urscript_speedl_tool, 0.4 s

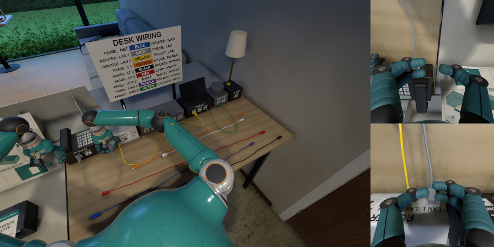R -404 718 504, 1 100 2, -86 1 -51, 7, tips 0 -14 130, 12 8 132, -12 12 130. L -570 625 371, -1 100 2, -88 0 -48, 23, tips 0 20 130, 12 -20 131, -12 -20 130. Base. Camera 754, -1 72 69, 100 1 0

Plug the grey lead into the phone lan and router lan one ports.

speedl(in_tool([-0.023, -0.002, 0.000, 0.00, 0.00, 0.00]), a=5) # right
rq_move(255) # right
set_thumb([0.000, 0.003, -0.003]) # right
set_index([0.000, -0.002, -0.002]) # right
set_middle([0.000, -0.002, -0.002]) # right
speedl(in_tool([0.000, 0.000, 0.000, 0.00, 0.00, 0.00]), a=5) # left
rq_move(208) # left
set_thumb([0.000, 0.000, 0.000]) # left
set_index([0.000, 0.000, 0.000]) # left
set_middle([0.000, 0.000, 0.000]) # left
set_base([-0.001, 0.000, 0.001])
